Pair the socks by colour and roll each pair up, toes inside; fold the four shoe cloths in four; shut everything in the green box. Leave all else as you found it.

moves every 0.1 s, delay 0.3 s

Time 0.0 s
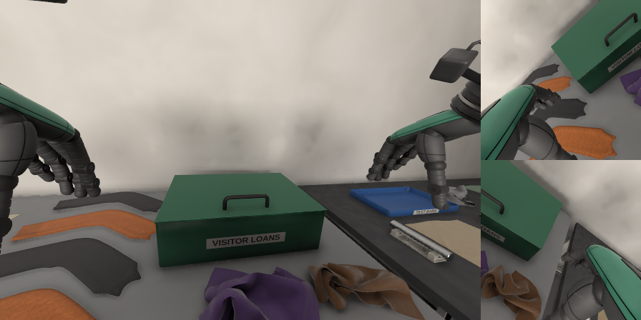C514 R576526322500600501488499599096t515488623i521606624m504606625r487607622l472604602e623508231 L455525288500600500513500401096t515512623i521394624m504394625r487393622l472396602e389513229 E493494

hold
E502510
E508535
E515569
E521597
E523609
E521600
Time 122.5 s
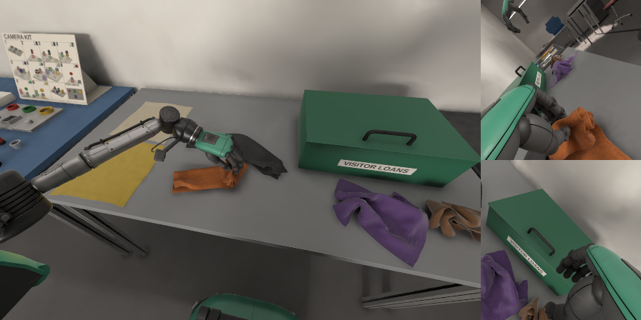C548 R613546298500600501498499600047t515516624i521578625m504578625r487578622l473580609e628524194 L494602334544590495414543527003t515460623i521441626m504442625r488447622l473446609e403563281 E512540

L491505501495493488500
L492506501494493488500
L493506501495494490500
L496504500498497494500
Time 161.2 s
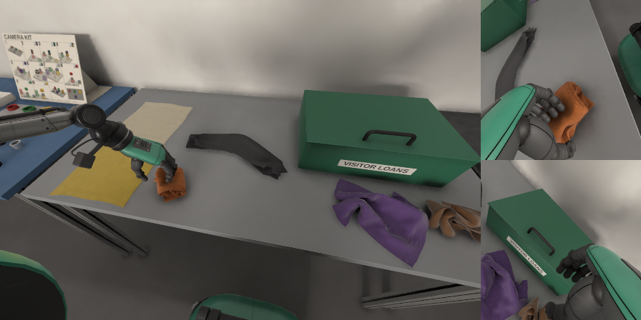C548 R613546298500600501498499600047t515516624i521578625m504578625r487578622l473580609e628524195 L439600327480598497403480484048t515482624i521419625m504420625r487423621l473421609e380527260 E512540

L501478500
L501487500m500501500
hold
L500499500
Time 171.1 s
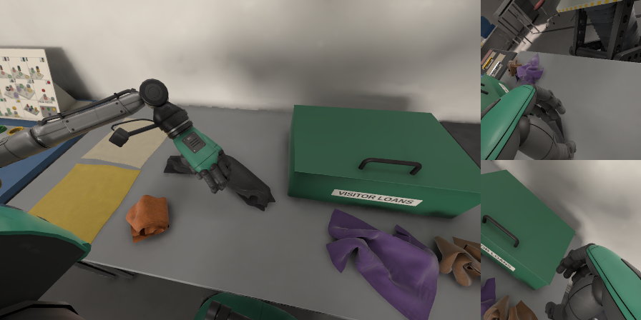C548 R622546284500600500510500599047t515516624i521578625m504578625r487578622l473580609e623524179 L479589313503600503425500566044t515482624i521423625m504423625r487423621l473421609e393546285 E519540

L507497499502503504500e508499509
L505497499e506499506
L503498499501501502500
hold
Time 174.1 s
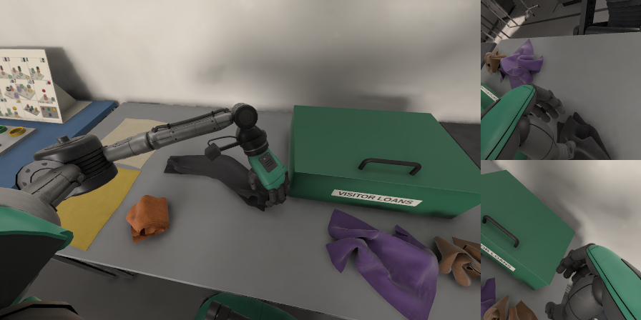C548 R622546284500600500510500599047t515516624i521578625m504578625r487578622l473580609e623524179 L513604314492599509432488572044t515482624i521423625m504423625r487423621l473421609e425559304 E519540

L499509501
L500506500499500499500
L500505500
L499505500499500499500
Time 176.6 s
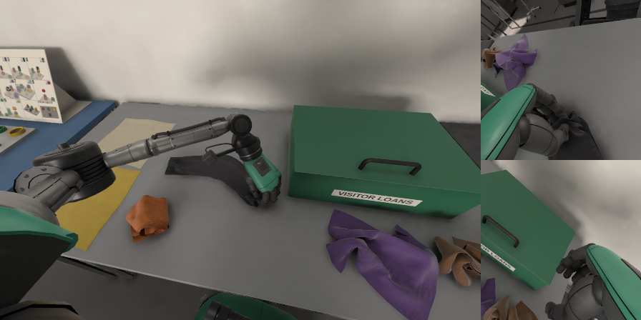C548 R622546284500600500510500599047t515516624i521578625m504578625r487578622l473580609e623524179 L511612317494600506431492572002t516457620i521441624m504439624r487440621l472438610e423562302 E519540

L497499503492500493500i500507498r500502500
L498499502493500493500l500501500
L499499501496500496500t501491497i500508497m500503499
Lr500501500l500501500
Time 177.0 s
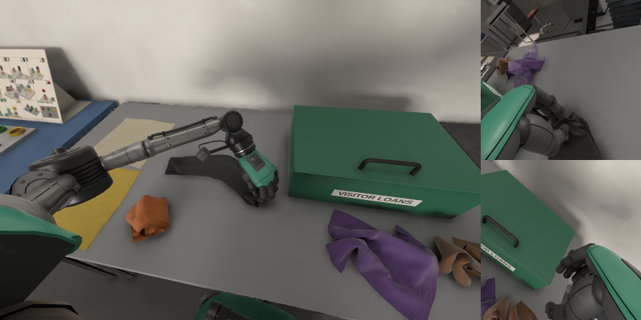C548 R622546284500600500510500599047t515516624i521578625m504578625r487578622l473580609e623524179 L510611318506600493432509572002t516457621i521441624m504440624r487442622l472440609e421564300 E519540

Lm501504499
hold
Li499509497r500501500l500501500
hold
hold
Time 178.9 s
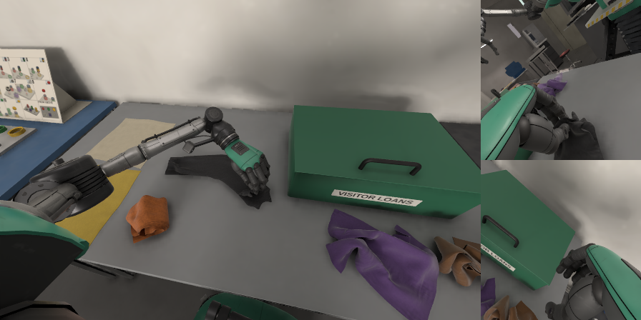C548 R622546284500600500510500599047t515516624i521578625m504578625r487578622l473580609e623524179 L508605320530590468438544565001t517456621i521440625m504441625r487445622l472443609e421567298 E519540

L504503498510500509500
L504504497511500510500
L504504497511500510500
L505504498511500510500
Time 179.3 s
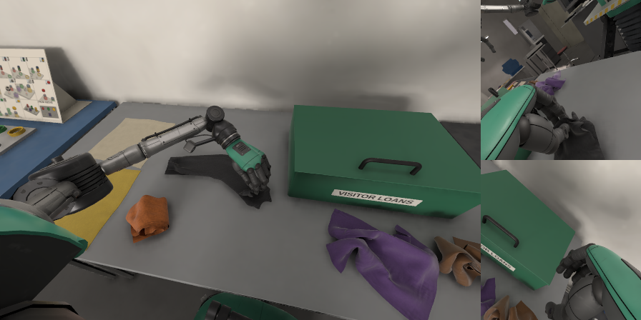C548 R622546284500600500510500599047t515516624i521578625m504578625r487578622l473580609e623524179 L508605320526593472437538567001t517456621i521440625m504441625r487445622l472443609e421566298 E519540

L505504498511500510500
L505504498511500510500
L504504497510500509500t500491497i499510497
L502502498507500506500t500494498i499508498m500504499
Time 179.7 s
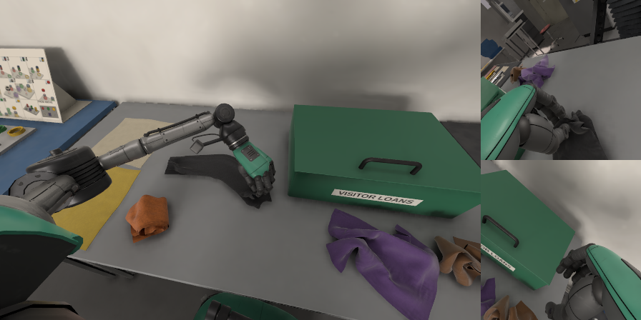C548 R622546284500600500510500599047t515516624i521578625m504578625r487578622l473580609e623524179 L510607319511599488432516572001t517457621i521440625m504441625r487445622l472443609e421563300 E519540

Lt500495498m500503499
L500500500t500499499i500504498m500501499r500498500l500498500
Lt499506501i500499499m500498500r500494500l500494500
Lt499511502i501496500m500496500r500491500l500492500
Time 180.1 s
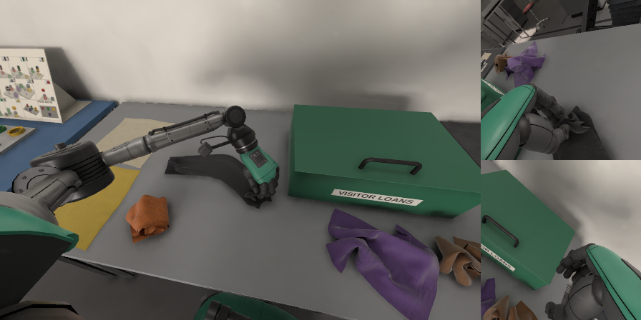C548 R622546284500600500510500599047t515516624i521578625m504578625r487578622l473580609e623524179 L511609319500600500431500573001t516458622i520441625m504441625r487445622l472443609e423562302 E519540

Lt499511503i500495501m500495501l500493500
Lt499508502m500497501
Li500497500m500497500r500497500l500497500
Lt500505500i500495500m500495500r500495500l501495500
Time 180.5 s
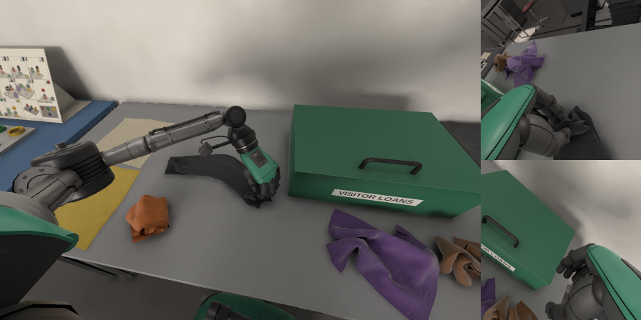C548 R622546284500600500510500599047t515516624i521578625m504578625r487578622l473580609e623524179 L511609319500600500431500573011t515465623i521439625m504439625r487439622l472437609e423562302 E519540

Lm500496500
Ll500497500
hold
hold
Lt500502500i500498500m500498500r500498500l500498500
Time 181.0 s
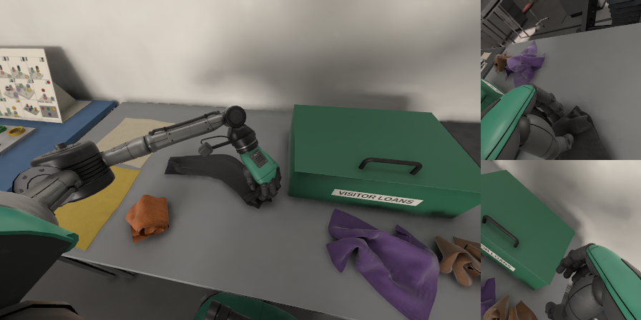C548 R622546284500600500510500599047t515516624i521578625m504578625r487578622l473580609e623524179 L511609319500600500431500573025t515473625i521433625m504433625r487432622l473431610e423562302 E519540

Lt500505500i500496500m500495500r500496500l500495500
Lr500496500
Lt500503500
hold
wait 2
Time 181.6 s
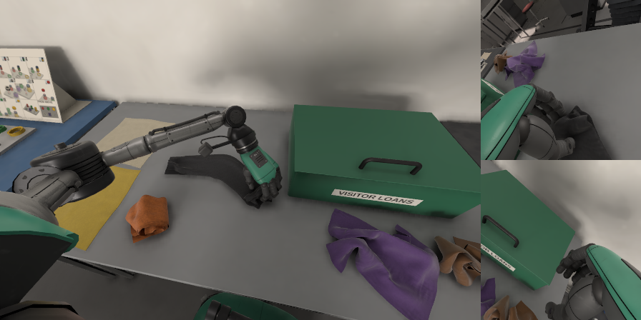C548 R622546284500600500510500599047t515516624i521578625m504578625r487578622l473580609e623524179 L511609319500600500431500573036t515479625i521428625m504428625r487427622l472425610e423562302 E519540

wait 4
L500501500
L500504500501500501500
L500505499
L500505499501500501500
L500504500502500501500
L500504500502500501500
hold
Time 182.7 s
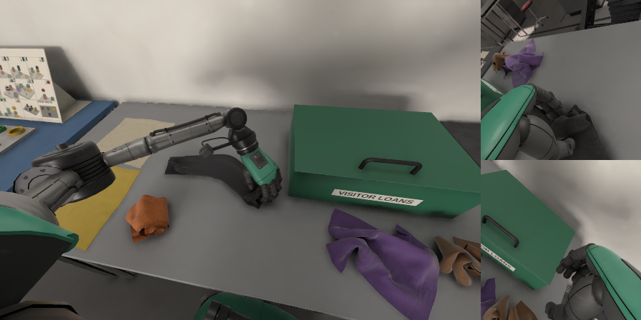C548 R622546284500600500510500599047t515516624i521578625m504578625r487578622l473580609e623524179 L511611319499600501431498573036t515479625i521428625m504428625r487427622l472425610e423562302 E519540

hold
Li500499500
hold
Lt500498500i500502500m500502500r500502500l500502500
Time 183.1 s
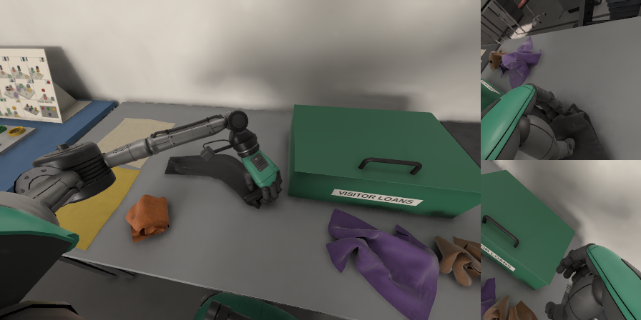C548 R622546284500600500510500599047t515516624i521578625m504578625r487578622l473580609e623524179 L511612319498600503431496573035t515479625i521428625m504428625r487428622l472425610e423562302 E519540

Lt501492499i500503500r500506500l500506500
Lt501484497i500507499m500503499
Lt502479495i500510498m500505499r500505500l500505500
Li500509498m500505499r500503500l500504500
Lt501489496i500507498m500505499r500504500l500504500
Lt500495498i500505499m500504499r500504500l501504500
Lt500495499i500505499m500503500
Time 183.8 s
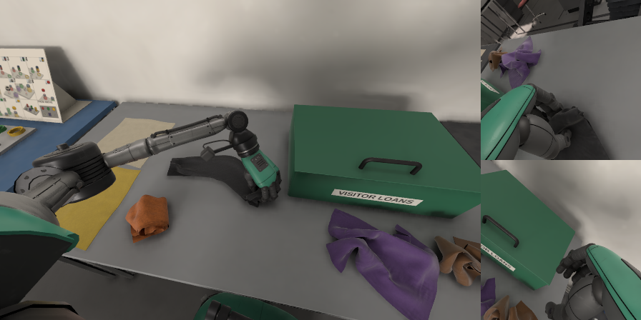C548 R622546284500600500510500599047t515516624i521578625m504578625r487578622l473580609e623524179 L511612319498600503431496573012t516462621i521437624m504433624r487434622l472431610e423562302 E519540

Lm500503500r500502500l500502500
Lt501494499i500505499r500502500l500502500
Lt501493498i500506499m500503500r500503500l500503500
Li499507499m500503500
Lt500492497i499508498m500504499r500503500l500503500
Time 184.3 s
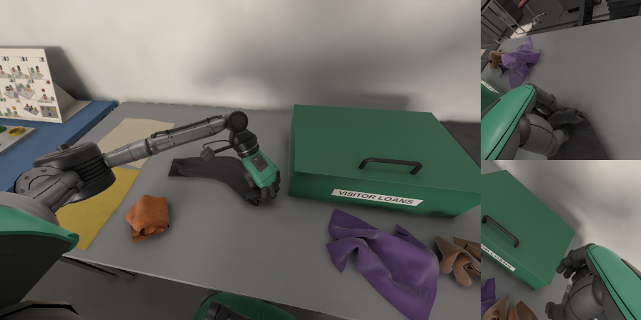C548 R622546284500600500510500599047t515516624i521578625m504578625r487578622l473580609e623524179 L511612319498600503431496573003t516457621i521440624m504438624r487438622l472437610e423562302 E519540

Lm500504499
Lt501491497i500508498m500504499r500502500l500502500
Lr500502500
Lt501490496i500509497l500501500
Lm500504499r500502500l500502500
Lt501489496
hold
L499500500499500500500i499510497
L499497501495500496500m500504498
L498493502491500492500
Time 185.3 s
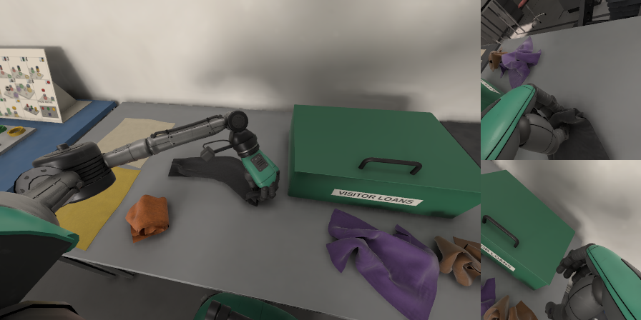C548 R622546284500600500510500599047t515516624i521578625m504578625r487578622l473580609e623524179 L511612319498600503431496573002t516457622i521441625m504440625r487444622l472443610e423562302 E519540

L497491503490500490500t501488495m500505498r500501500l500501500
L497491504490500490500
L496492504489500490500e498501498
L495492504489500490500i500511496
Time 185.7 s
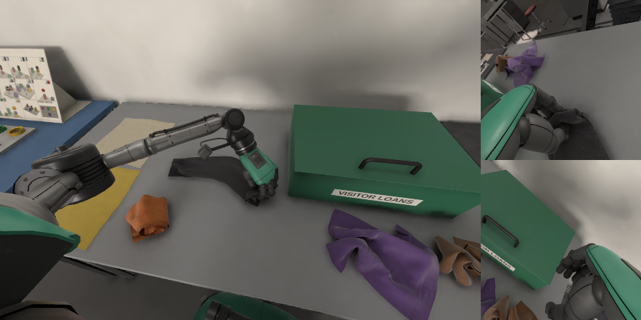C548 R622546284500600500510500599047t515516624i521578625m504578625r487578622l473580609e623524179 L510610319503600496431505573001t516457622i520441625m504441625r487445622l472443610e422563301 E519540

L495493506489500491500
L495495505490500491500
L497497503494500494500
hold
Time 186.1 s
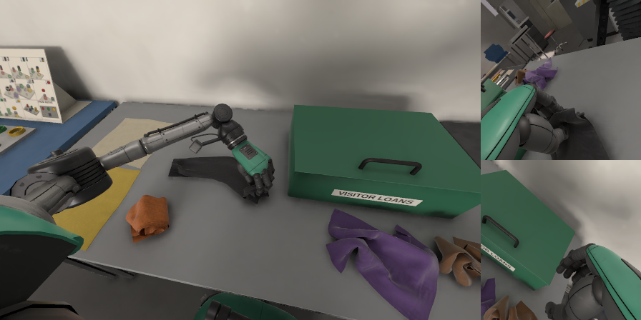C548 R622546284500600500510500599047t515516624i521578625m504578625r487578622l473580609e623524179 L509607320519596481434527570001t516457622i520440625m503441625r487445622l472444610e421564300 E519540

hold
hold
hold
hold
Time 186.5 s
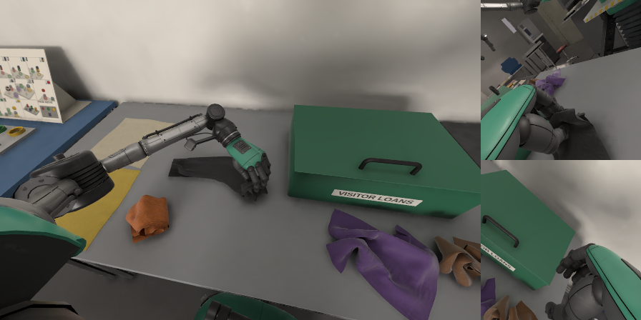C548 R622546284500600500510500599047t515516624i521578625m504578625r487578622l473580609e623524179 L508605322527592472437539567001t516457622i521440625m503441625r487445622l472444610e422566299 E519540

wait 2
L497496503497500498500
L495493506494500495500
L493493508493500494500
L492495509493500494500
L492498510494500494500
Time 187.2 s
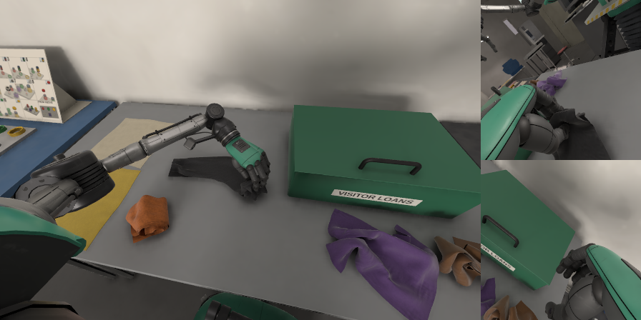C548 R622546284500600500510500599047t515516624i521578625m504578625r487578622l473580609e623524179 L507604322529591469438542566001t516457622i521440625m503441625r487445622l472444610e422566299 E519540

L491500510494500494500
L491502509493500495500
L492504509493500495500
L492506509494500494500
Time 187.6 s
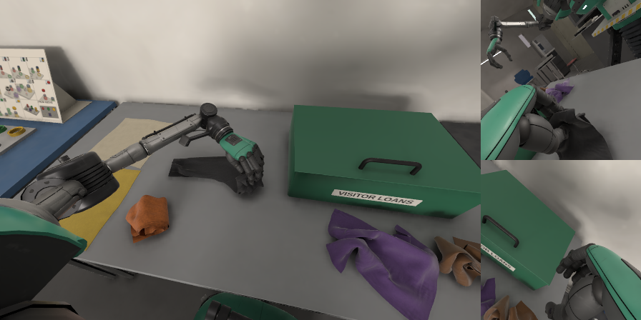C548 R622546284500600500510500599047t515516624i521578625m504578625r487578622l473580609e623524179 L504602326537584461443554561001t516457622i521440625m503441625r487445622l472444610e423567299 E519540

L493507507494500494500
L493509506494500494500
L495510505494500495500
L497507504499500499500t500494498i500508497m501503499r500498500l500498500
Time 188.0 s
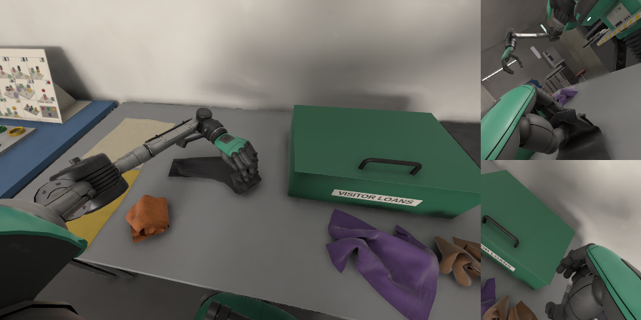C548 R622546284500600500510500599047t515516624i521578625m504578625r487578622l473580609e623524179 L501604330545576453448565555001t516457622i521440625m503441625r487445622l472444610e427569300 E519540

L498503502504500504500t499504501i500502499m501500500r500495500l500495500
L498501501508500508500t499514503i500495500m500495501r501492499l499491500
L498501501511500510500t499511502i500497500m500497500r500494500l500494500
L499501501513500511500t499514501i500492500m500493500r500491500l501492500e485488502
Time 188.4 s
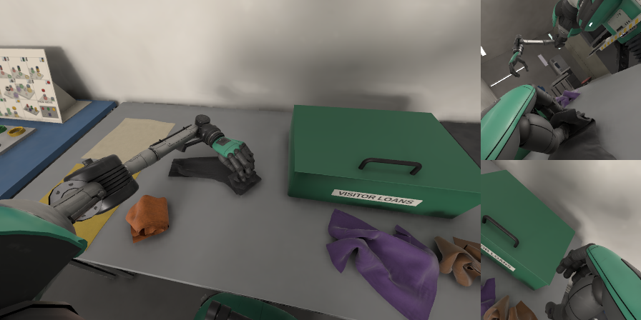C548 R622546284500600500510500599047t515516624i521578625m504578625r487578622l473580609e623524179 L499607331548572450451570552001t516457622i521441625m504441625r487444622l472443610e432570300 E519540

L499501501513500512500t500504501i500498501m500498500r500497500l501497500
L499500501514500513500t500507500i500494500m500494500r500493500l500493500
L499500500514500513500t500502500i500498500m500497500r500497500l500497500
L499499500514500512500t500506500i500494500m500493500r500493500l500493500
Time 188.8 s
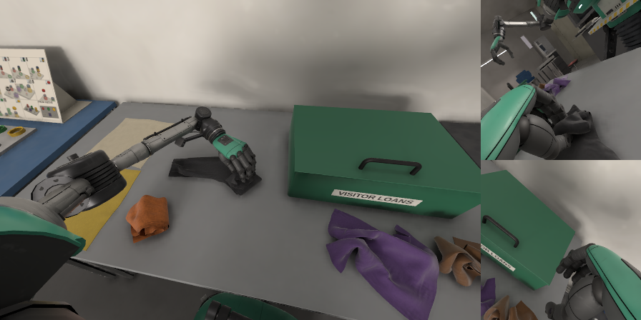C548 R622546284500600500510500599047t515516624i521578625m504578625r487578622l473580609e623524179 L499608332536586462441552562021t515471624i521435625m504435625r487435622l473434610e427567300 E519540

L499499501513500512500t500502500i500498500m500498500r500499500l500498500
L500499501513500512500t500506500i500494500m500495500r500495500l500494500
L500499500514500512500
L501499498514501513500
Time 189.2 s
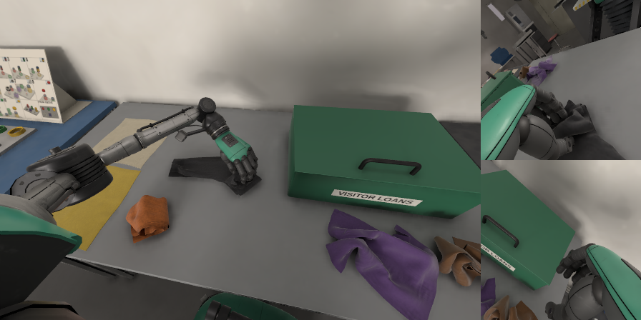C548 R622546284500600500510500599047t515516624i521578625m504578625r487578622l473580609e623524179 L498609333518597481434526570031t515476624i521430625m504430625r487429622l473427610e422563301 E519540

L502499498513501513500
L503498497513500512500
L502496497512500510500
L501492498508500507500i500501500l500501500e500491504
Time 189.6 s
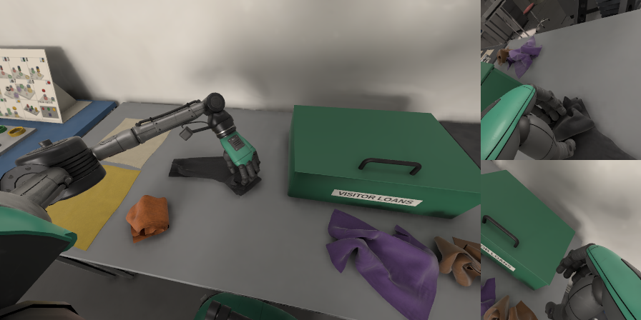C548 R622546284500600500510500599047t515516624i521578625m504578625r487578622l473580609e623524179 L497609334499600501432498573040t515480624i521426625m504426625r487426622l472423610e420559302 E519540

L502488498505500505500t500499500
L502486498503500503500
L502486498503500503500r500502500
L502485499503500503500m500501500r500501500
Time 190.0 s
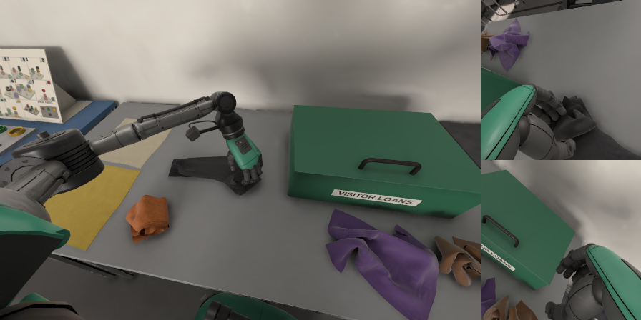C548 R622546284500600500510500599047t515516624i521578625m504578625r487578622l473580609e623524179 L498605333484597517433477571040t515481624i521426625m504426625r487425622l472424610e420555304 E519540

L503486498503500503500
L506492493503500503500r500499500
L511498488503500503500t500501500m500499500
L513501485503500503500m500499500
